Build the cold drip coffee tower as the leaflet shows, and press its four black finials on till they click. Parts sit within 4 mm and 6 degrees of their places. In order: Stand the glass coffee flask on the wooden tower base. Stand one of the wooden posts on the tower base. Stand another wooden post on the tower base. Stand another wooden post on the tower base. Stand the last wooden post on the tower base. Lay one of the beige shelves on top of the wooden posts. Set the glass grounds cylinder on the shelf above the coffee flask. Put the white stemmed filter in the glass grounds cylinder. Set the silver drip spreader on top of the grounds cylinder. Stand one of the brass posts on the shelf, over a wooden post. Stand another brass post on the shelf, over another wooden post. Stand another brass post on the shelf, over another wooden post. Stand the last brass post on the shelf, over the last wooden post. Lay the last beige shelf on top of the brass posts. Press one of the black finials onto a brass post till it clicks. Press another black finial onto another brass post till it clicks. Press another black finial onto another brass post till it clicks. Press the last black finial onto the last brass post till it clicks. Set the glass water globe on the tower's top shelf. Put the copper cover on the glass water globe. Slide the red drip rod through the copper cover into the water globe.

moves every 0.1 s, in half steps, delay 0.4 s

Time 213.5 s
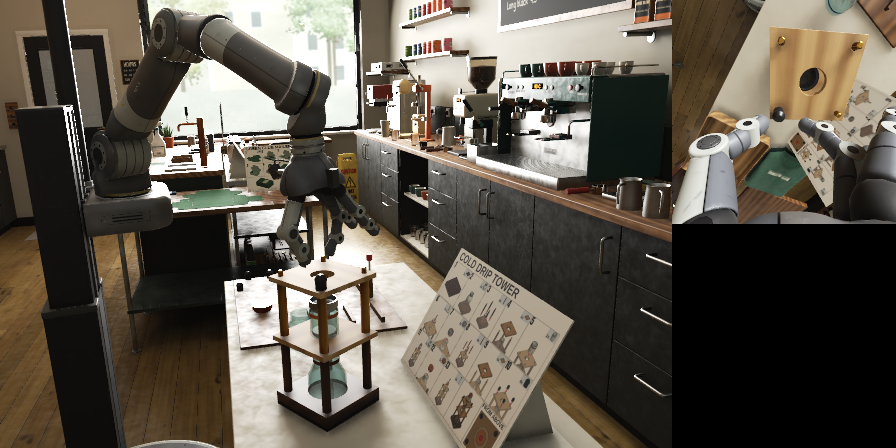C514 R487568498504600503571495570040t500467676i530625657m500531678r470622660e419470562

R480528601502504501500
R480528601500504500500
R482528601499506502500
R482528601501506503500
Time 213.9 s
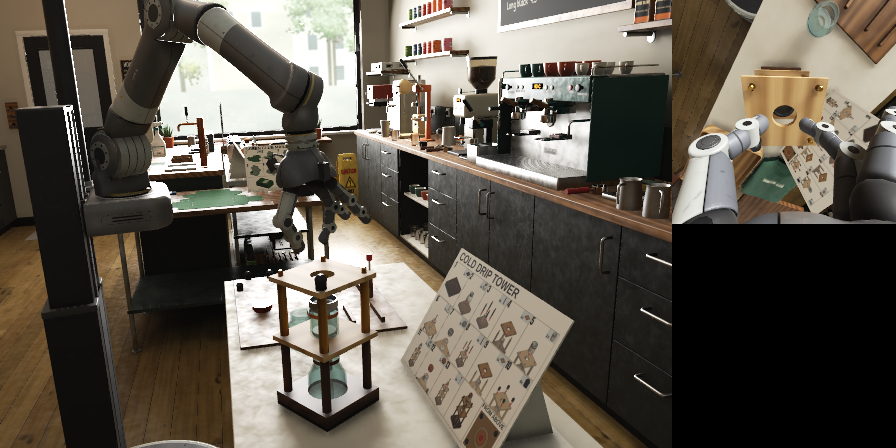C514 R483570519504600503573495568041t500467676i530624657m500531678r470624657e413459574

R480530601502506501500
R476530599
R474528599500504500500
R472528598500506500500
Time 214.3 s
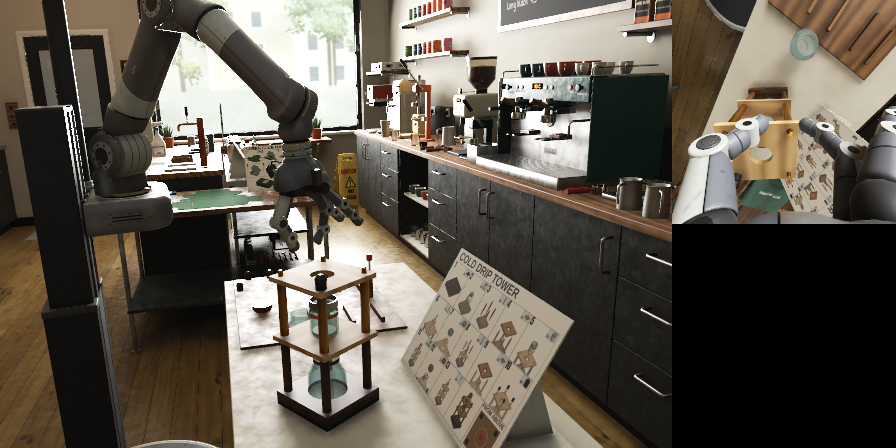C514 R480576539504600503575495566041t500467676i530624657m500531678r470624657e409452584

R470530598502506501500
R468530597502506501500
R467530596
R465530596500504500500
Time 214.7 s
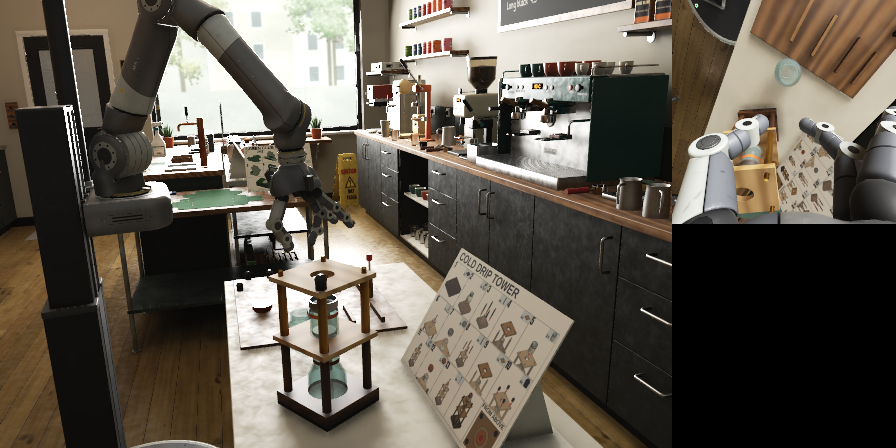C514 R474583564504600502578495562041t500467676i530624657m500531678r470624657e405449593

R461532595500506500500
R460532592500506500500
R460532592502504501500
R458532591502504501500
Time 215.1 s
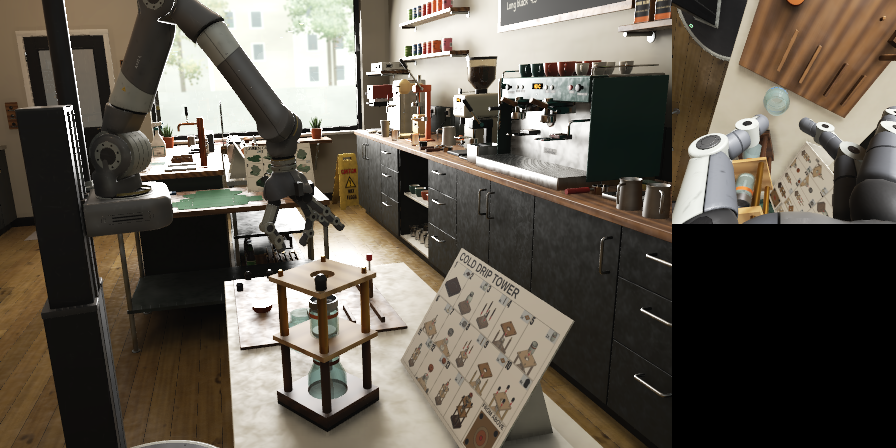C514 R467590586504600503581495559041t500467676i530624657m500531678r470624657e403446600

R454532590500504500500
R452530590500506500500
R450530589502506501500
R448532588502504501500
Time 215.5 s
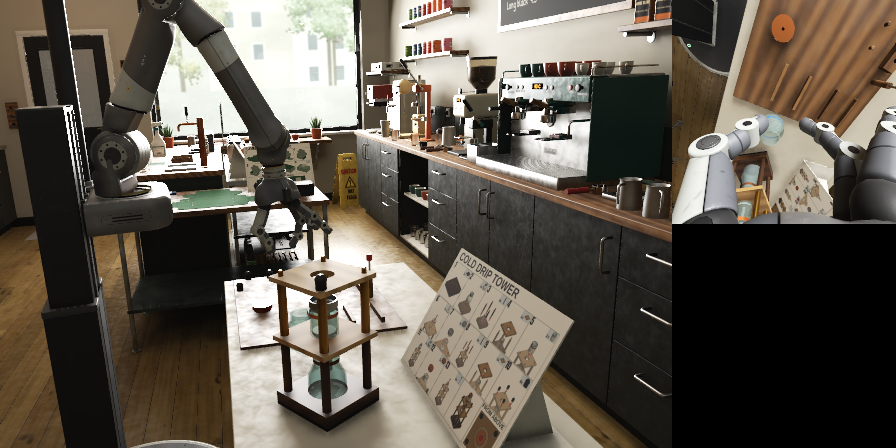C514 R459597607504600502583495555041t500467676i530624657m500531678r470624657e402446608

R445534585502504501500
R445532585502506501500
R445532585500504500500
R443532585500504500500
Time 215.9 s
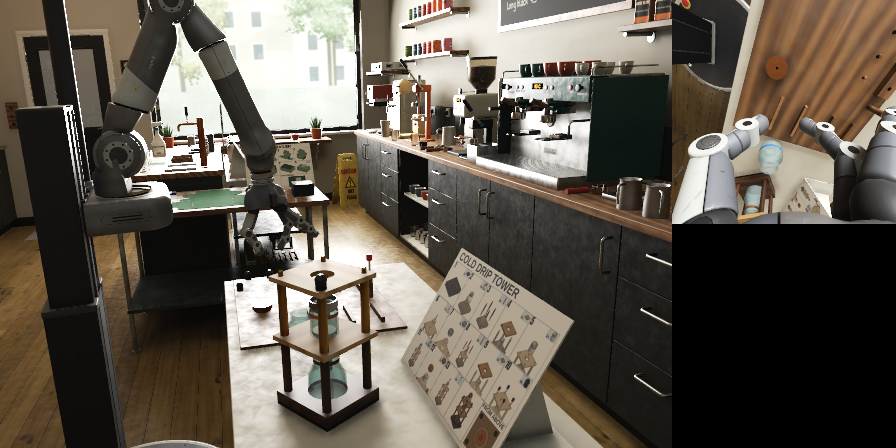C514 R448605627504600502586496551041t500467676i530624657m500531678r470624657e402446617

R443532585502504501500
R446534583502504501500
R446536581502504501500
R446544581
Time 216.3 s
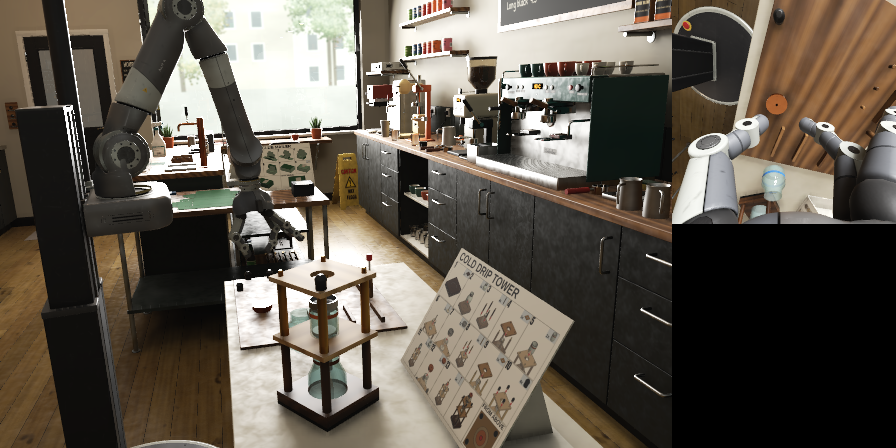C514 R436612646504600501588496548041t500467676i530624657m500531678r470624657e403449631

R451552574
R461558561
R471562545
R484558522
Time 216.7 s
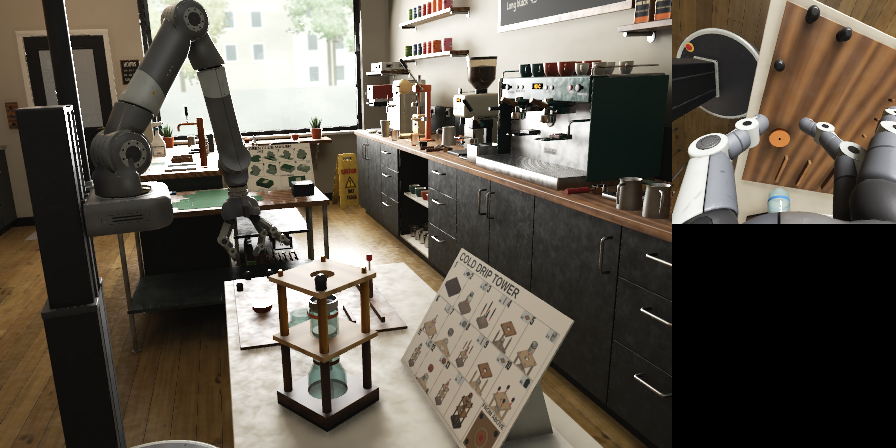C514 R424620665504600501589496545041t500467676i530624657m500531678r470624657e401454647

R496548507502502501500
R500532500
R501520498
R500510500
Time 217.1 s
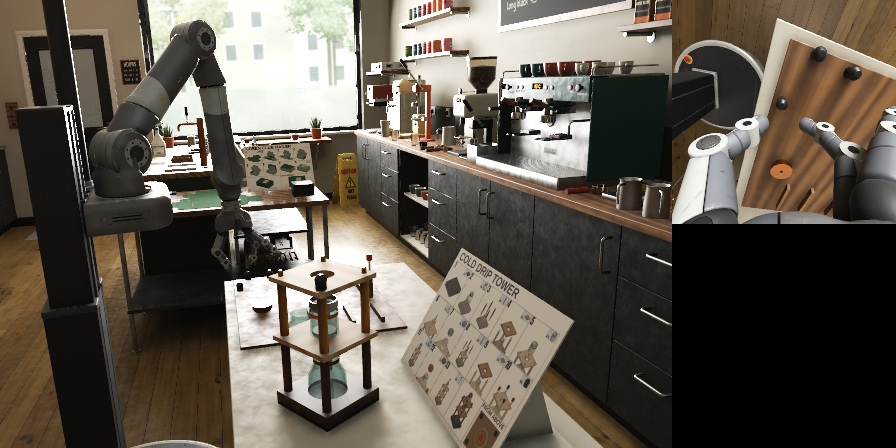C514 R416634677504600501589496545041t500467676i530624657m500531678r470624657e401465664

hold
hold
hold
hold
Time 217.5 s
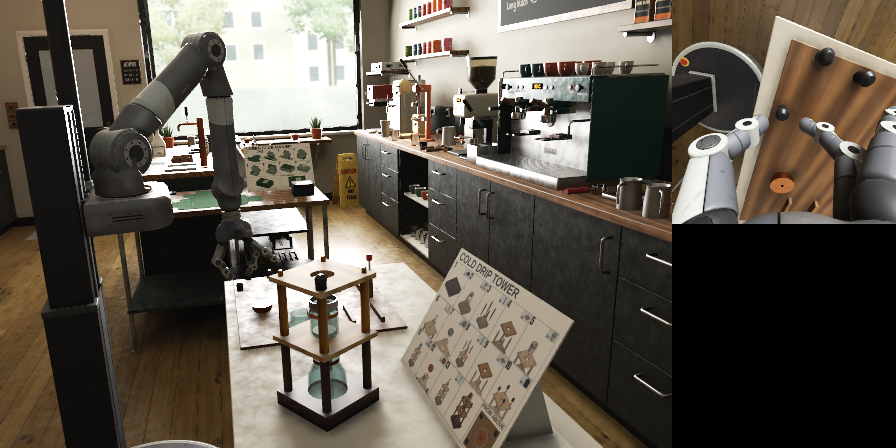C514 R416640677503600502590496544041t500467676i530624657m500531678r470624657e407472668

R501514498
R501528496
R501532498
R500528500t500504500m500497500
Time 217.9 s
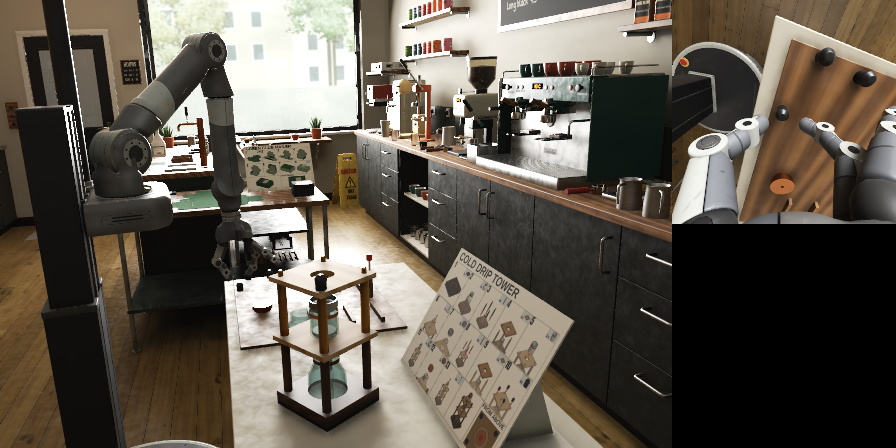C514 R416640677503600502590496544041t500467676i530624657m500531678r470624657e407473668

R498520499m500496500
R498512499t500504500
R500506500t500504500m500496500
Rt500504500m500496500
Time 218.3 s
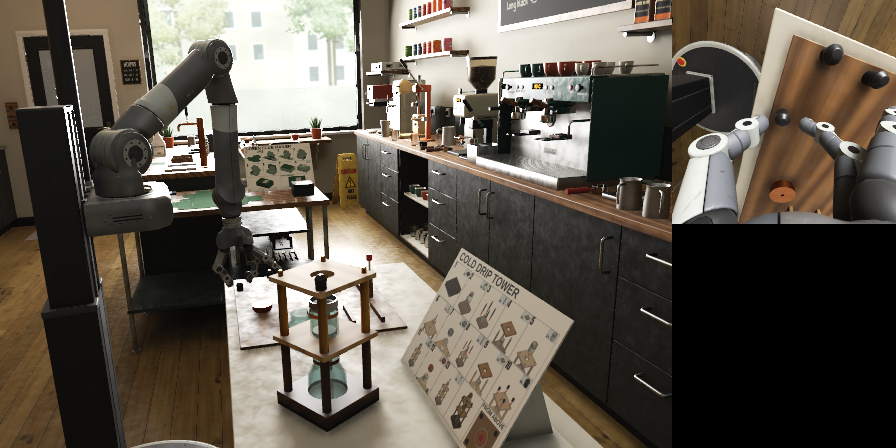C514 R416646677503600502590496544041t500467676i530624657m500531678r470624657e411477670

Rt500504500m500496500
Rt500504500m500496500
Rt500504500m500496500
Rt500504500m500496500
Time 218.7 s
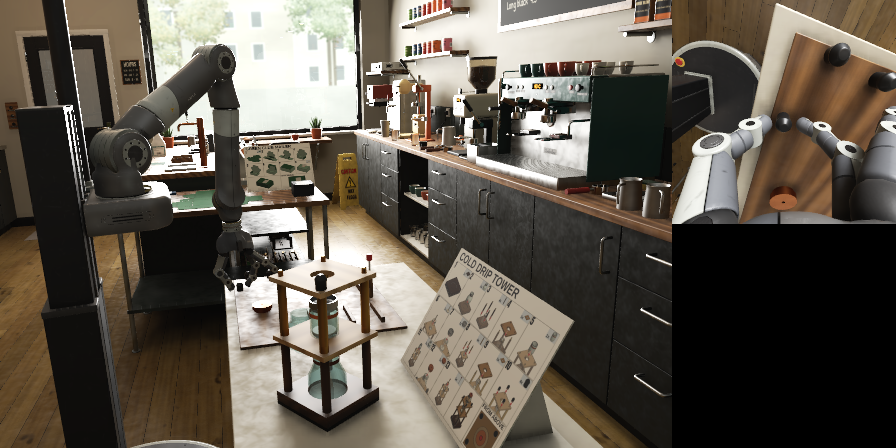C514 R416648677503600502590496544031t500472675i530624657m500526678r470624657e413481671

Rt500504500m500496500
Rt500503499m500494498
Rt500514494i500497503m500477490r500494505
Rt500524489i500493506m500463481r500493506
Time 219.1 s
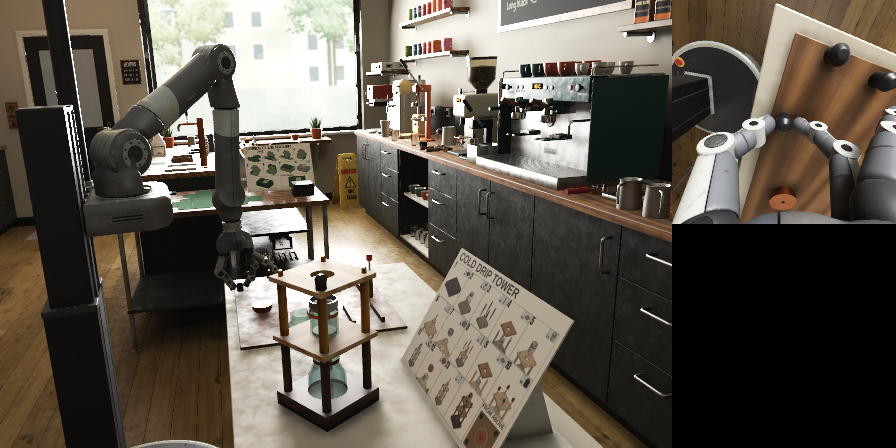C514 R416648677503600502590496544022t500477676i530624657m500521678r470624657e413481671

Rt500528486i500491508m500460477r500492506
Ri500492506m500460478r500492506
R500498500i500491506m500460478r500492506
R501486498i500494504r500492505
R501470496r500492505
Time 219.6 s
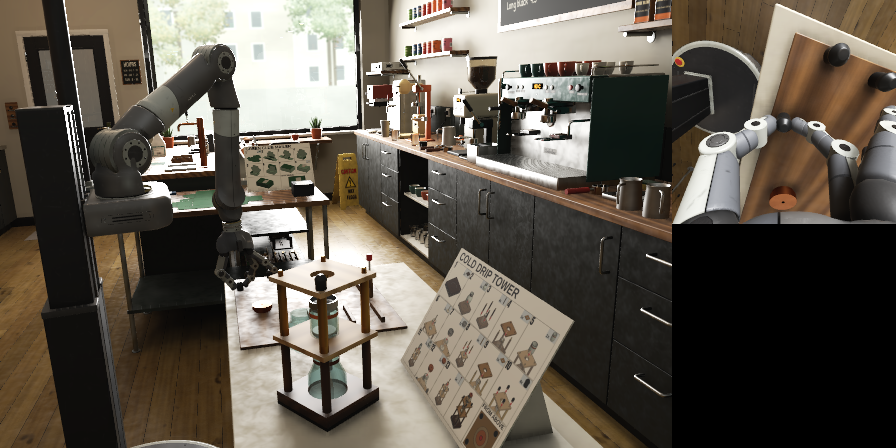C514 R416648677503600502590496544017t500479675i530621660m500519677r470620661e413480671

R509450484t500527488i500502498r500492505
R519434468r500492505
R531428449500498500500r500492504
R541434433500496500500i500505497r500493504
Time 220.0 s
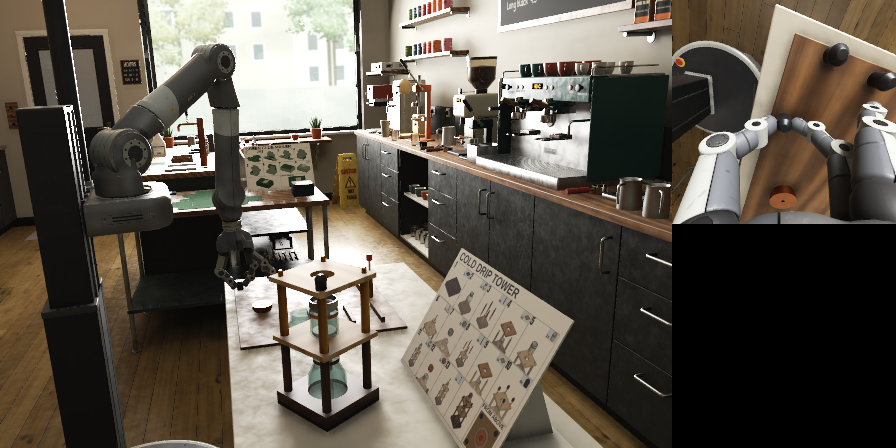C514 R416647677503600502590496544016t500479674i530606672m500519677r470611668e412479671

R546442423498496499500r500494503
R550448417498496499500
R551454416499494502500
R551456414499494502500
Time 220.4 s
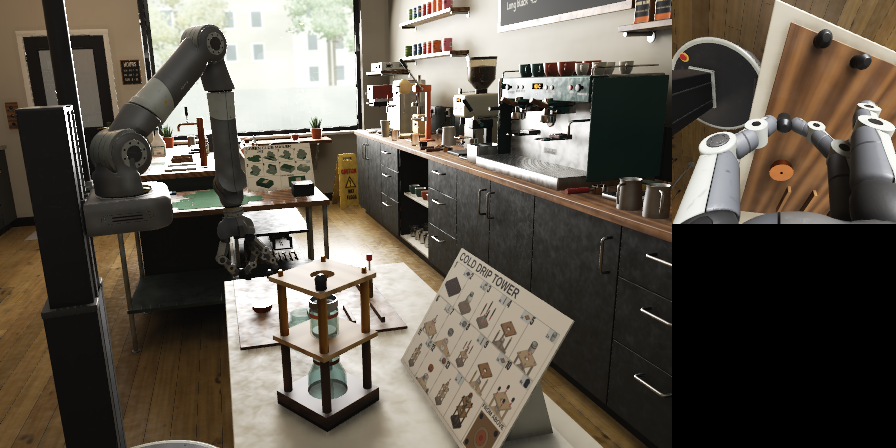C514 R420634670504600502589495545016t500479675i530602674m500519677r470601673e409467660

R553456414498494499500
R553456416498494499500
R549456415500494500500
R549456413500494500500e479478436
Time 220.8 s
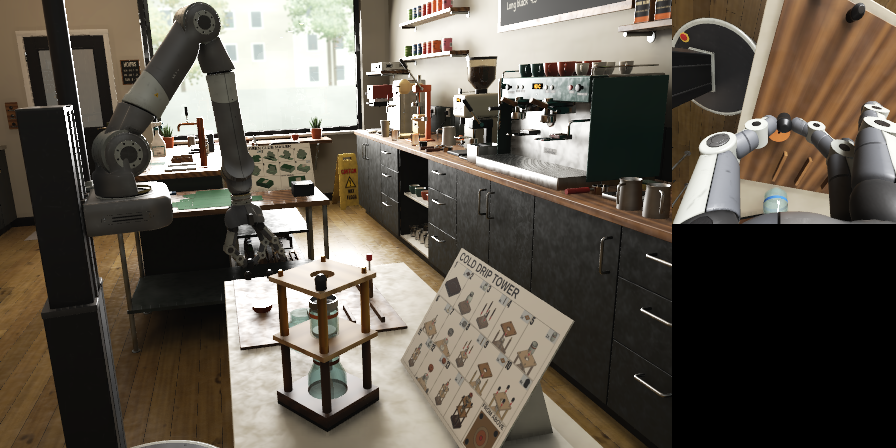C514 R431622652504600503587495549016t500479675i530607671m500519677r470595676e410456639

R546456410498496499500e475480448
R543456413498494499500e475484448
R542456411498494499500
R539454407500494500500
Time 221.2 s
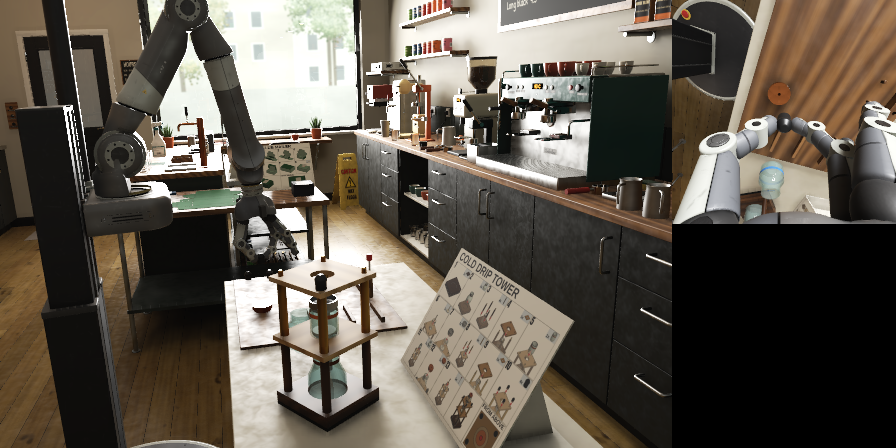C514 R442612633504600503585495553016t500479675i530608671m500519677r470595676e408449620

R534454408499494502500
R532456407497496501500
R530456407498496499500
R527454404498494499500
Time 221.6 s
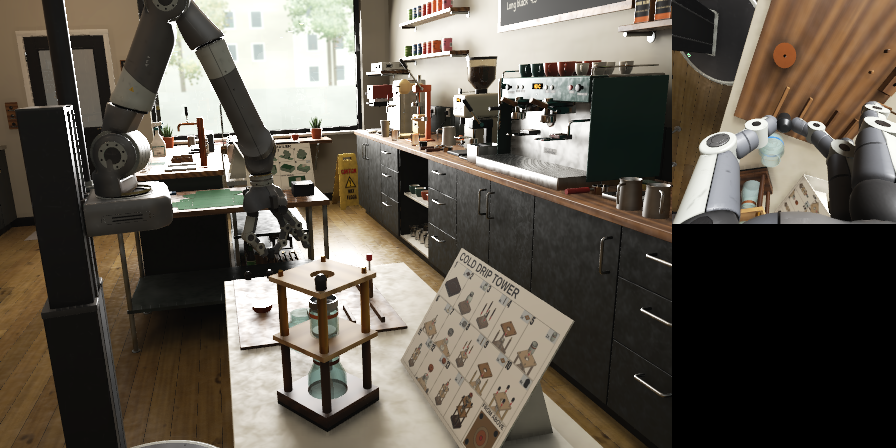C514 R451602613504600503582495557016t500480675i530608671m500519677r470595676e402445608

R523456404500494500500
R523456404500494500500
R519456403497494501500
R515456402497494501500
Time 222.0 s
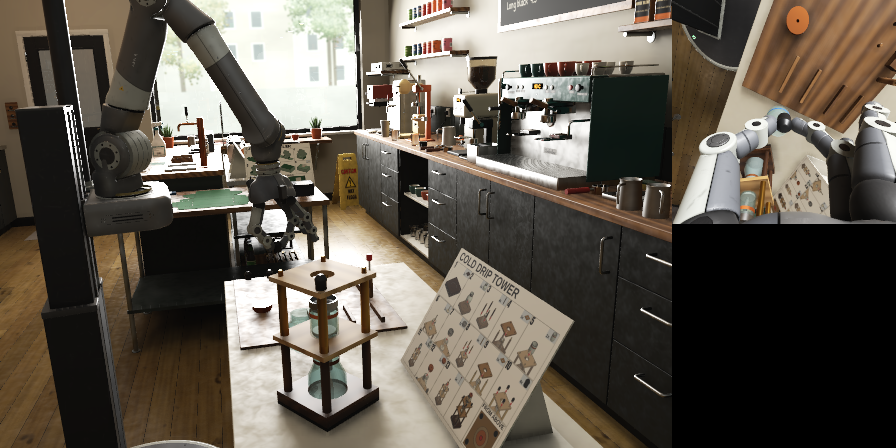C514 R458591592504600503580495560016t500480675i530608671m500519677r470595676e397444600

R513456401500494500500
R511456401500494500500
R511456403500496500500
R511456403498496499500
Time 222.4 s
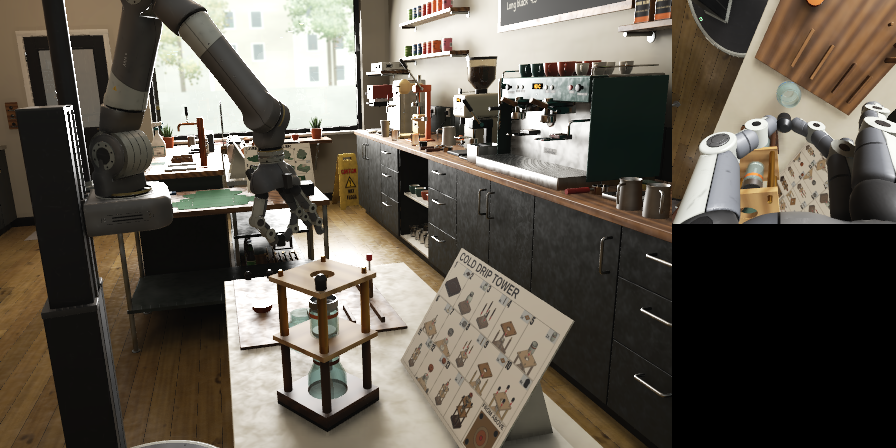C514 R463581571504600503576495564016t500480675i530608671m500519677r470595676e394443595

R509458400498496499500
R509462400500496500500
R511470401
R509482406
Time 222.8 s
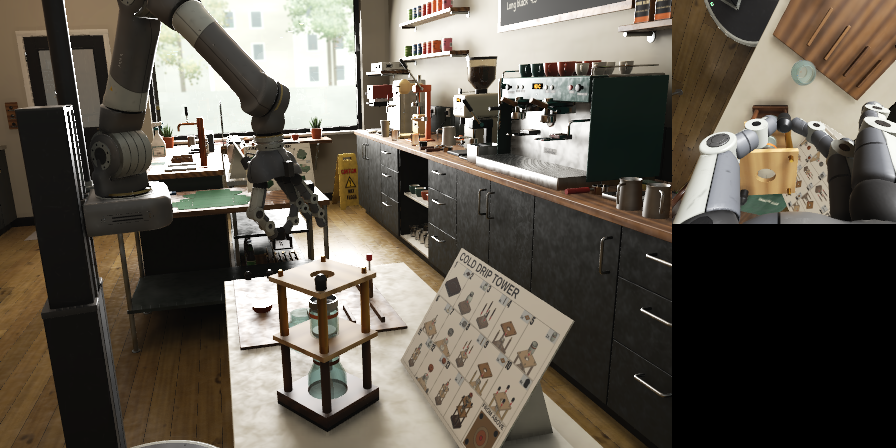C514 R465571549504600504573494568016t500480675i530608671m500519677r470595676e395445589

R507504427
R506526449
R504542474
R501546492
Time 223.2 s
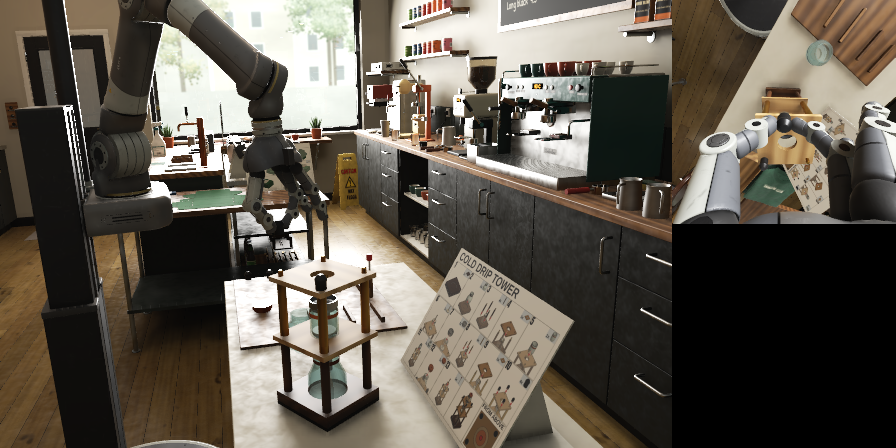C514 R467563526504600504571494570016t500480675i530608671m500519677r470595676e398448581

R500538500
R499524502
R499510502
hold
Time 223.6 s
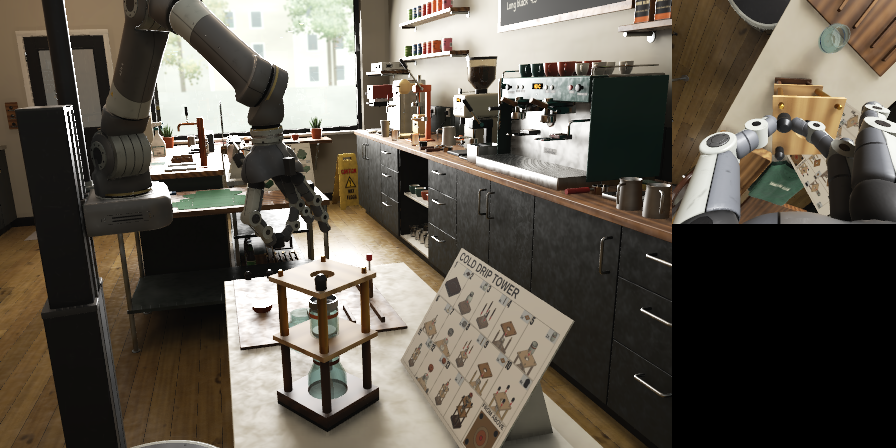C514 R468567514503600504571494570016t500480675i530608671m500519677r470595676e403453573

hold
hold
hold
R500502500
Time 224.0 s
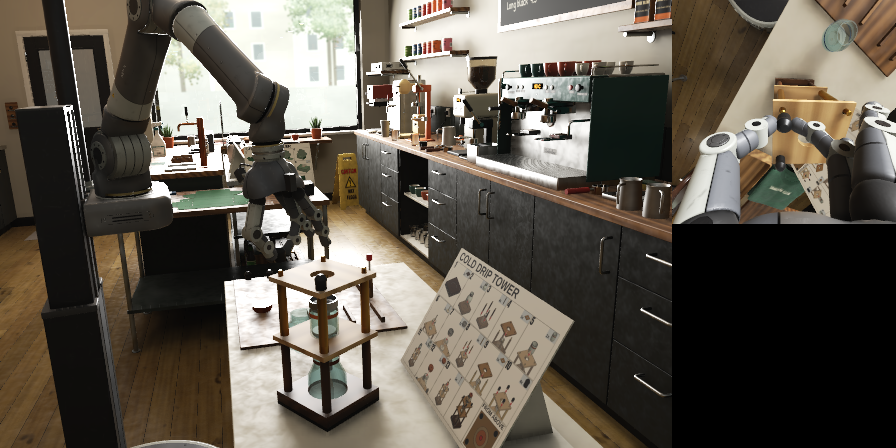C514 R468573514504600504572495570016t500480675i530608671m500519677r470595676e405455572

R500506500
R500510500
R500510500
R500508500
R498508499
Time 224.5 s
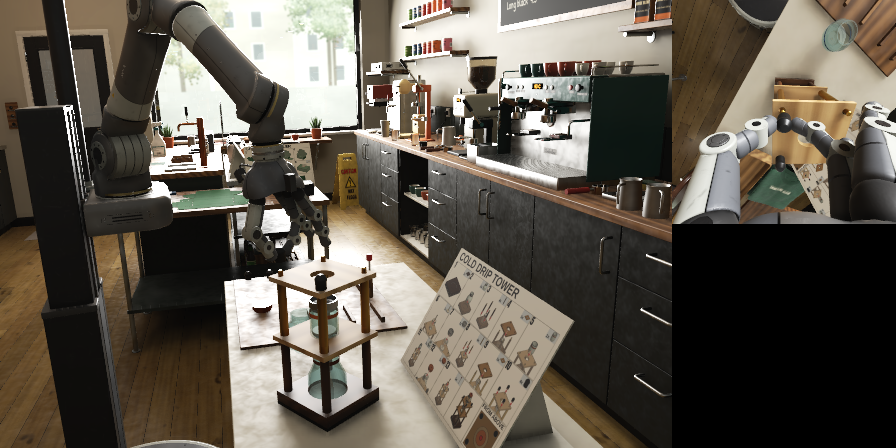C514 R468574514504600504571495570016t500480675i530608671m500519677r470595676e405455572

R498510499
R500510500
R500510500
R500510500
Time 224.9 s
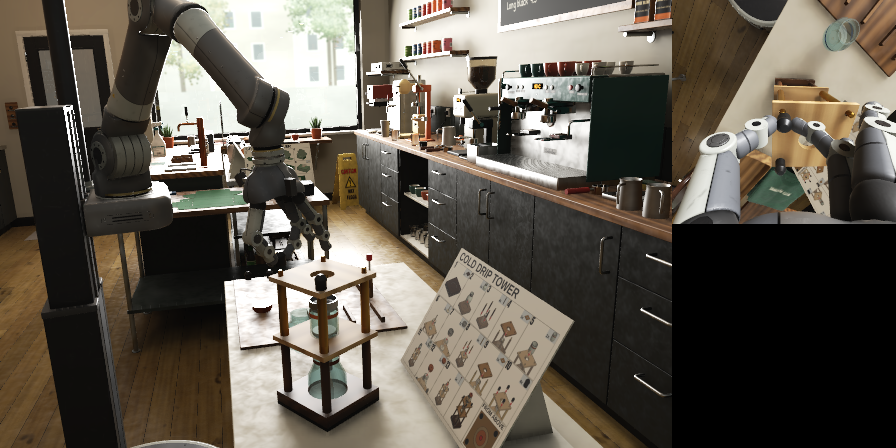C514 R468576514504600504571495570016t500480675i530608671m500519677r470595676e405455571

R500510500
R500510500
R500510500
R500510500
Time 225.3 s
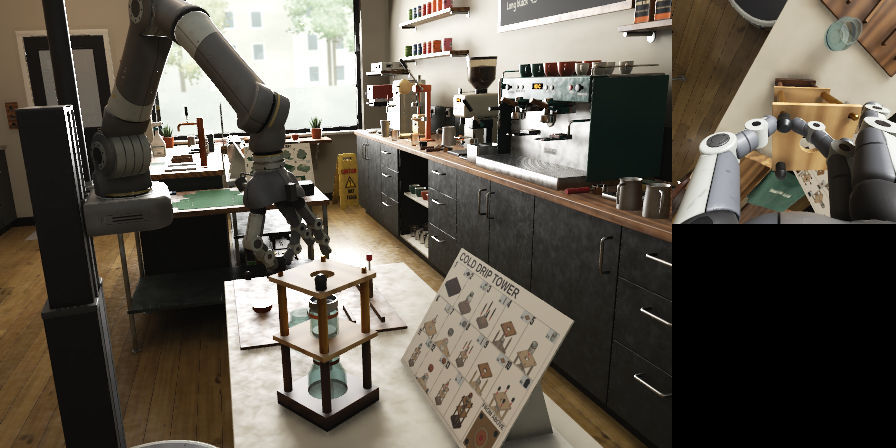C514 R468578514504600504571495570016t500480675i530608671m500519677r470595676e406456570

R500510500
R500510500
R499510502
hold
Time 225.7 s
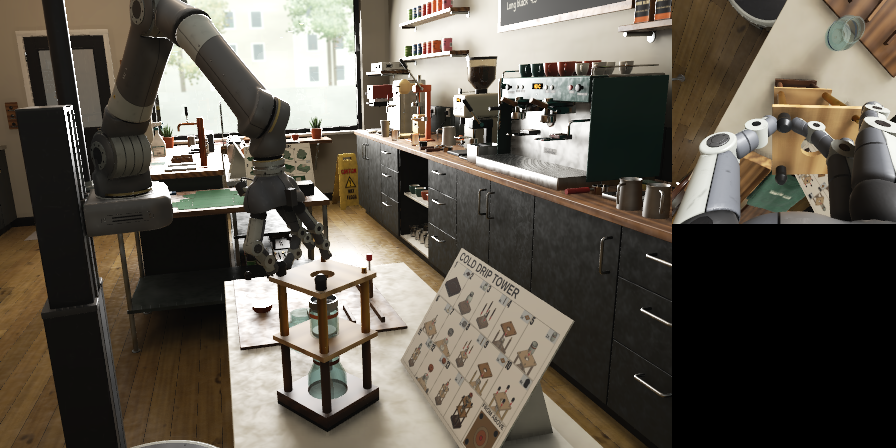C514 R468580514504600504571495570016t500480675i530608671m500519677r470595676e407457570

hold
hold
Rt500514495m500478491
Rt500499500m500499500
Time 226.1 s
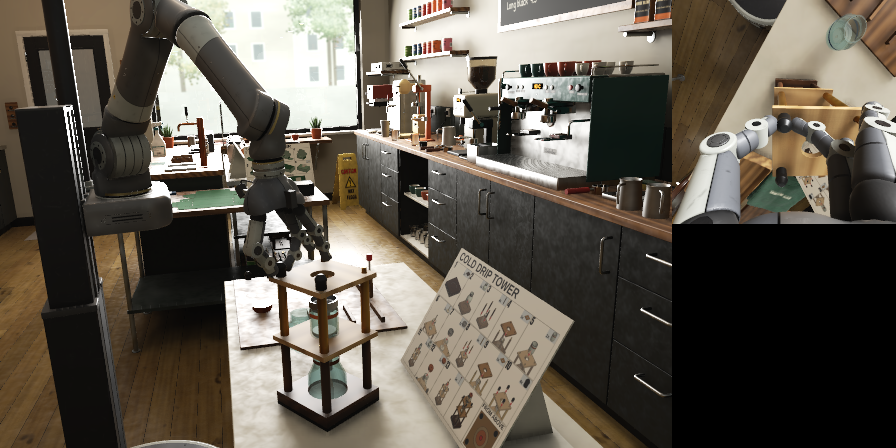C514 R468581514504600503572495570016t500480674i530608671m500519677r470595676e407457569

Rt500498500m500501500
Rt500497500m500502500
R500502500t500497500m500503500
Rt500492500i500505497m500508500r500508496
Rt500492501i500511492m500508501r500517491
Rt500493501m500506501r500517490
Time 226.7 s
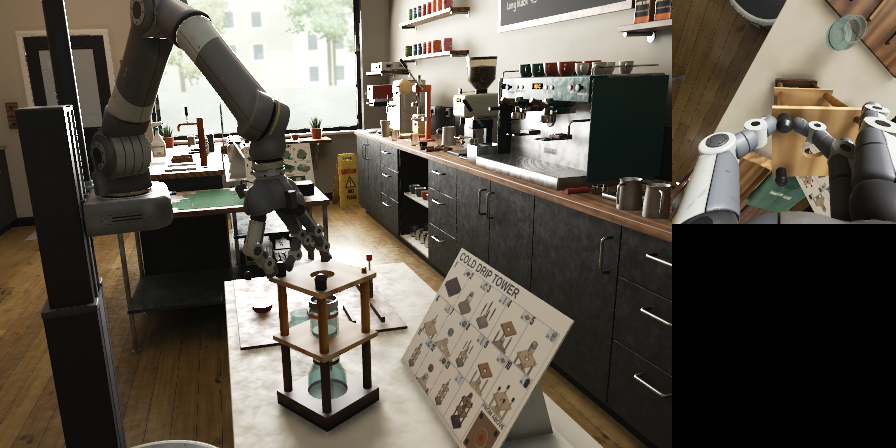C514 R468582514504600504571495570019t500478675i530608671m500520677r470595676e407457569

R500496500i500506495r500516489
R500474500i500505495m500502500r500513490
R499452502t500498500i500507494r500511492
R498442514i500507494m500501500
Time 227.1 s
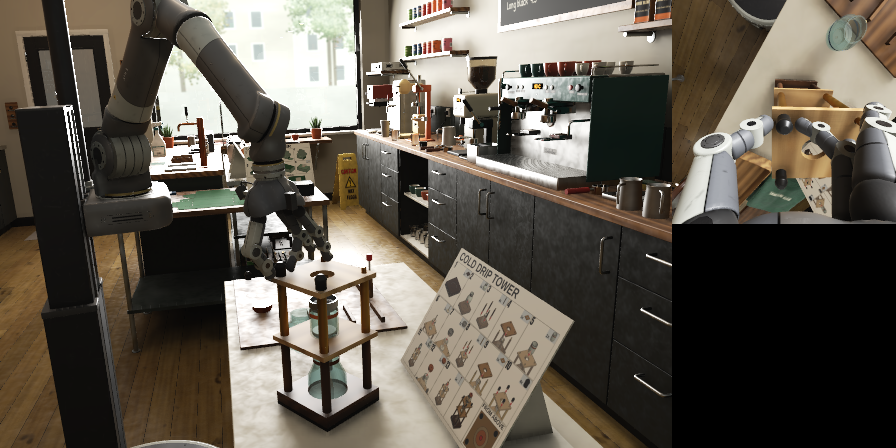C514 R468582514504600504571495570032t500472675i530611668m500527677r470603673e407457569

R495444530t500498500m500502500r500503497
R490464558i500502498
R485488584r500503497
R482508599r500503497
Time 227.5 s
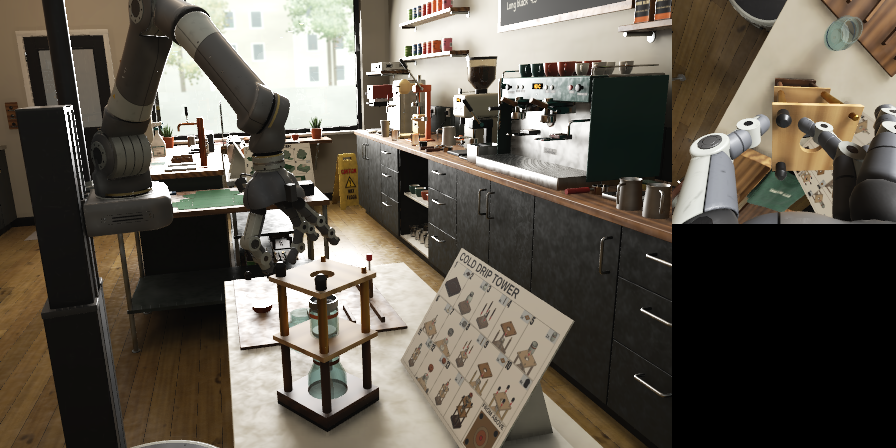C514 R468576514504600504571495570039t500468676i530620661m500530678r470622660e406456571

R483520604
R481528603
R482532601
R481532603r500503497
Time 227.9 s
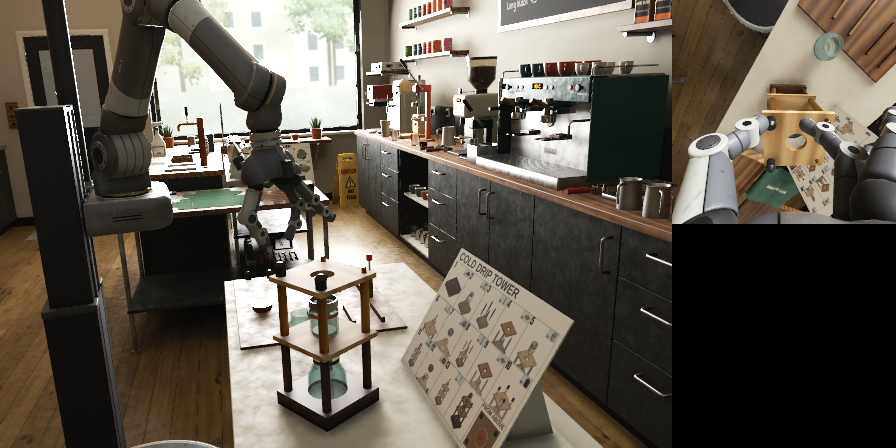C514 R466569526504600504571495570042t500467676i530624657m500532678r470621660e399449580

R483532604
R482532601
R482532601500498500500r500503497
R481532603
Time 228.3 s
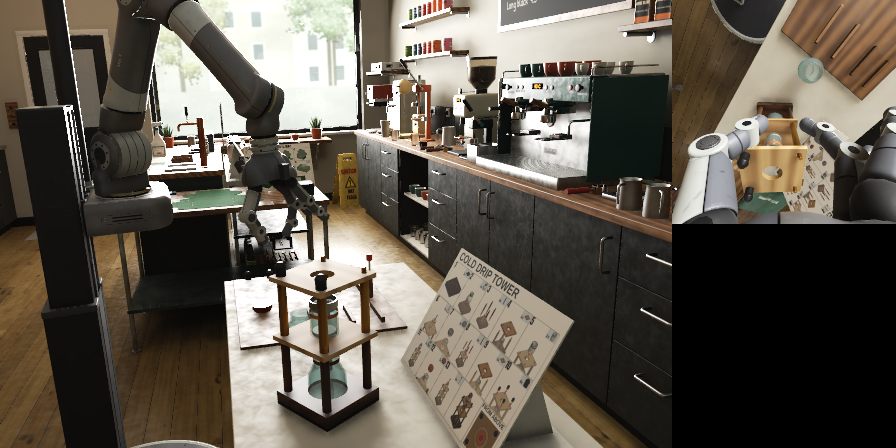C514 R462574549504600503572495570042t500466676i530625657m500532678r470621661e394444589

R481532603r500503497
R484532602r500506495
R484532602
R481532603r500505496
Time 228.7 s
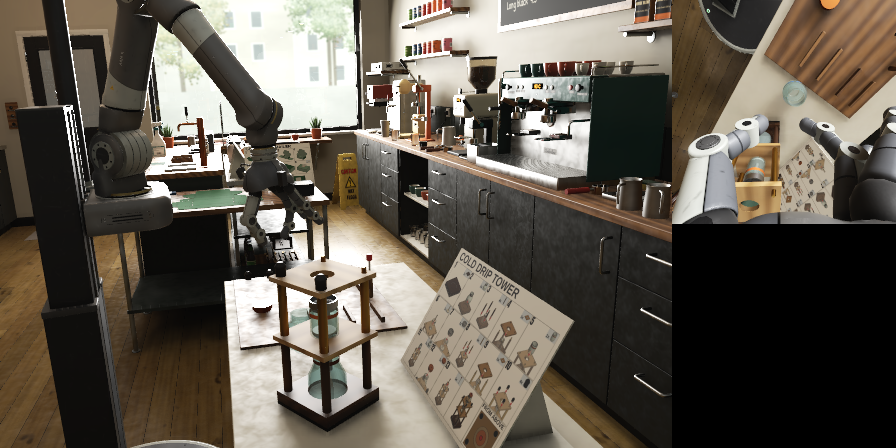C514 R459582572504600503571495570042t500466676i530625657m500532678r470619662e391442596

R481532603r500503497
R481532603502500501500
R482532601
R482532601
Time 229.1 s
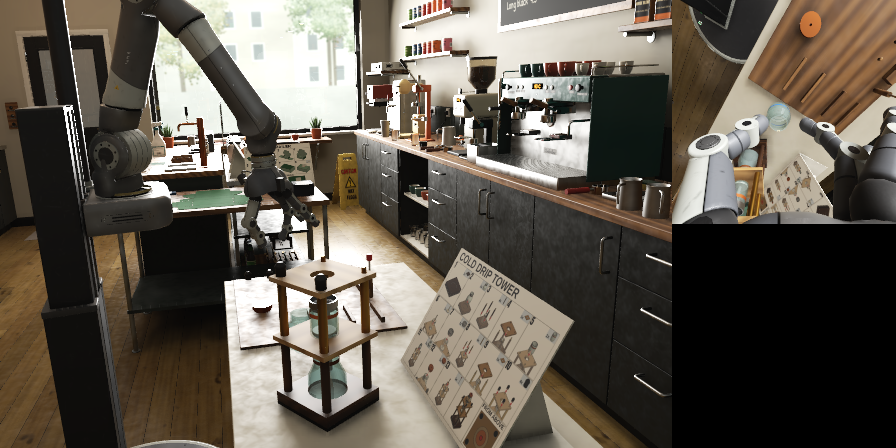C514 R455589595504600503571495570042t500466676i530625657m500532678r470622660e392442602

R482532601
R482532601
R481530603
R481530603
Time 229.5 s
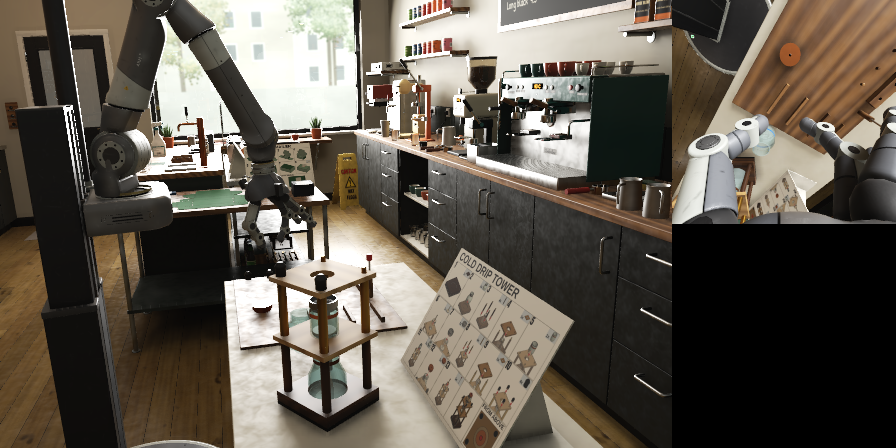C514 R451596618503600503571496570042t500466676i530625657m500532678r470624657e397443609

R482532601
R482532601
R482532601
R481532603
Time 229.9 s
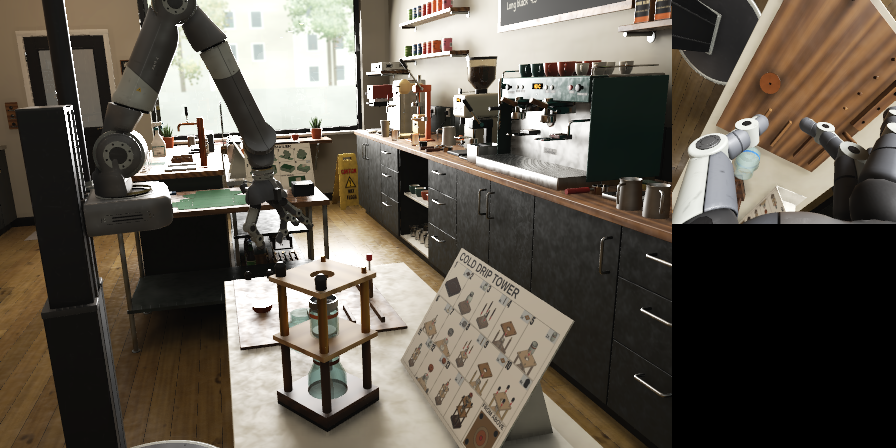C514 R447603641503600503571496570042t500466676i530625657m500532678r470625657e403447620

R482532601
R482534601
R482536601
R482540599500500500500
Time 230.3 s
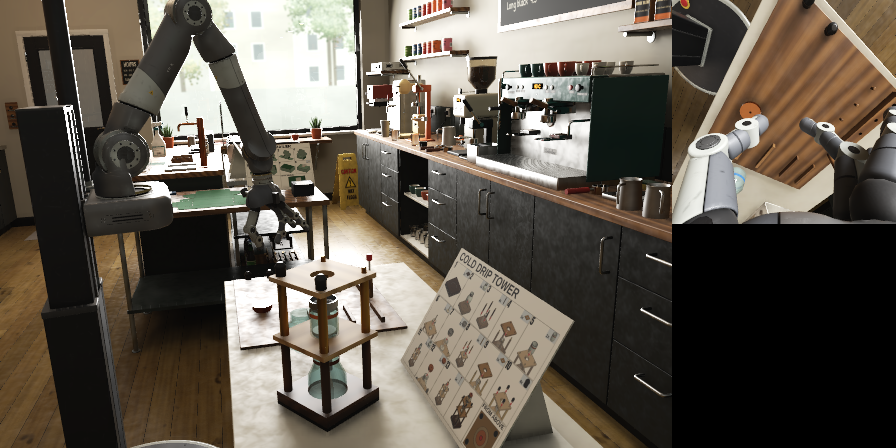C514 R444611664503600503571496570042t500466676i530625657m500532678r470625657e407453636

R485548592
R488558576
R490562558
R494558532
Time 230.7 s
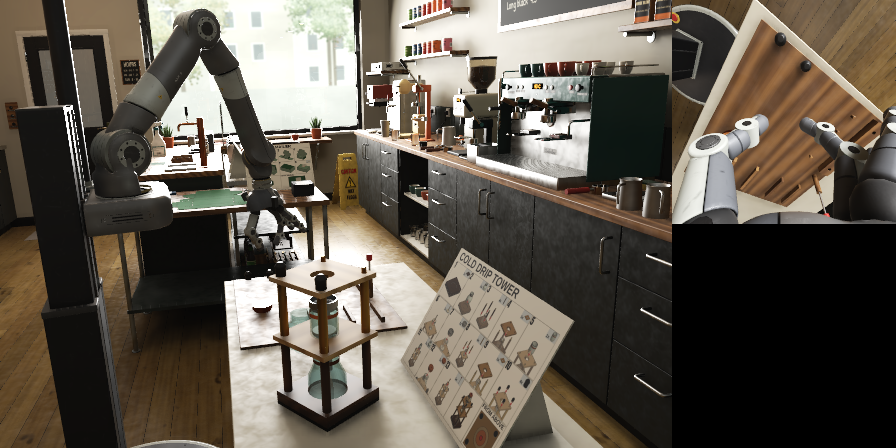C514 R440619686503600503571496570042t500466676i530625657m500532678r470625657e408461653

R498552512
R500538500
R503524499
hold
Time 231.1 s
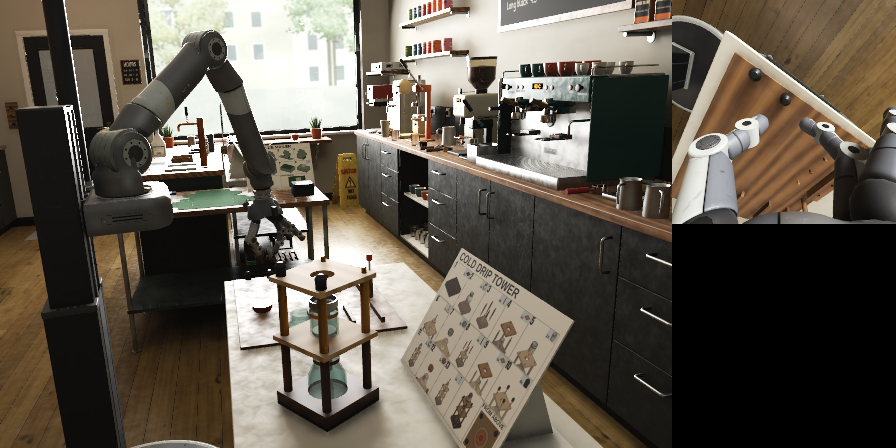C514 R437631704503600502572497570042t500466676i530625657m500532678r470625657e408473668

R501502498
hold
hold
hold
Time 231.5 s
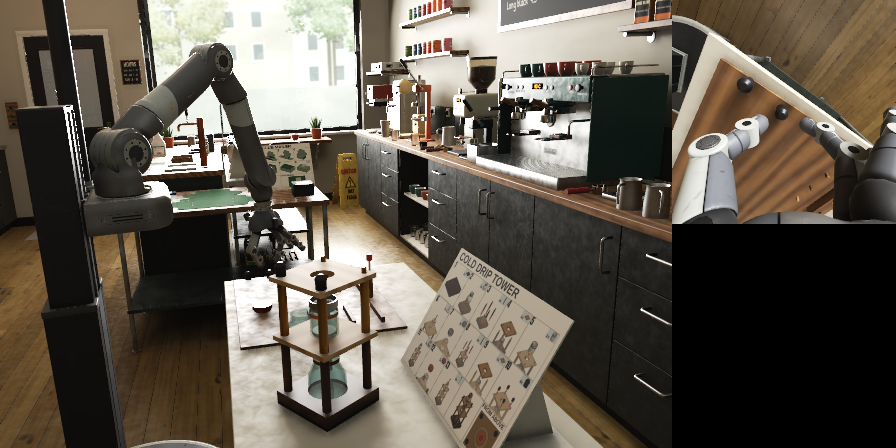C514 R437640706503600502571496570042t500466676i530625657m500532678r470625657e411480672

R499514497
R499528496
R499534497
R501528498t500504500m500496500
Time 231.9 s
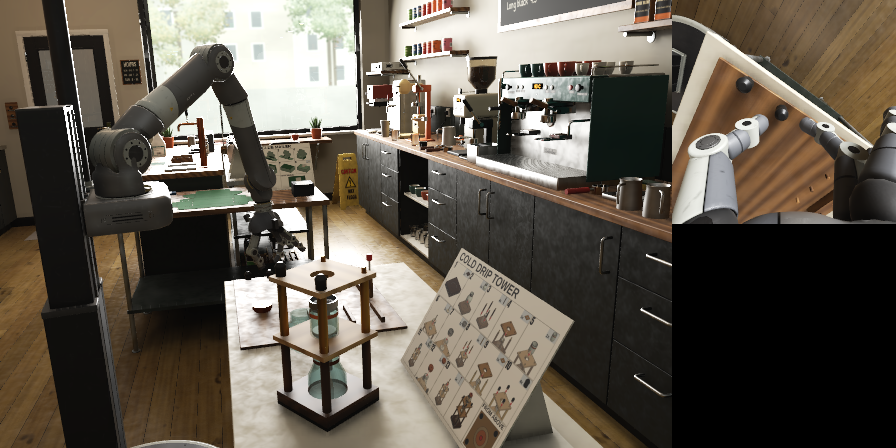C514 R437640705503600503571496570042t500466676i530625657m500532678r470625657e411480672

R500520500
R500514500t500504500m500496500
Rt500504500m500496500
Rt500504500m500496500
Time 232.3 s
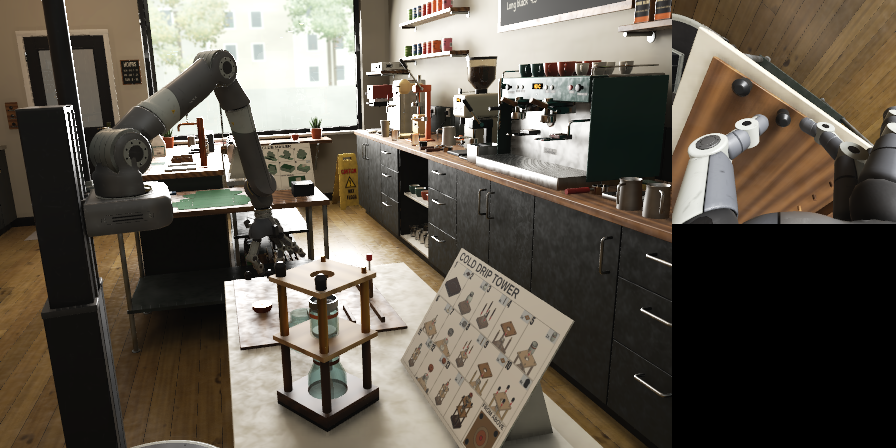C514 R437646705503600503571496570042t500466676i530625657m500532678r470625657e413484674

Rt500504500m500496500
Rt500504500m500496500
Rt500504500m500496500
Rt500504500m500496500
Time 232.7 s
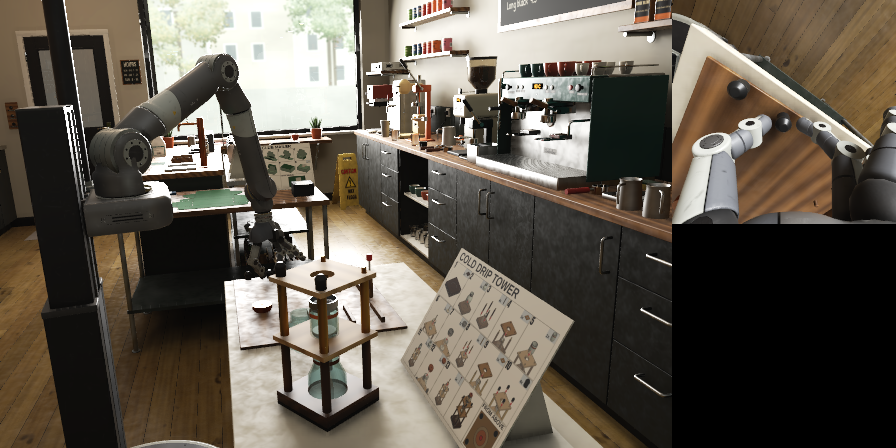C514 R437648705503600503571496570032t500471676i530625657m500527678r470625657e413487676

Rt500504500m500496500
Rt500499500m500500501
Rt500509497i500497503m500484494r500497503
Rt500520491i500493506m500468484r500493506
